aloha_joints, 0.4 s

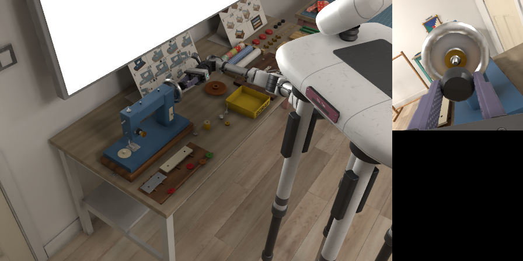R joints 18 65 -75 52 -28 88 -78, 775 284 193, -50 87 0, 84 48 -26, 39. Torso joints 637. Base. Camera -644 831 1266, 69 -29 -66, -39 -92 0
[0.320, 1.140, -1.307, 0.916, -0.497, 1.536, -1.370, 0.36, 0.637, 0.000, 0.000, 0.000]

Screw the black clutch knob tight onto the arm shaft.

[0.311, 1.132, -1.305, 1.002, -0.507, 1.453, -1.332, 0.31, 0.637, 0.000, 0.000, 0.000]
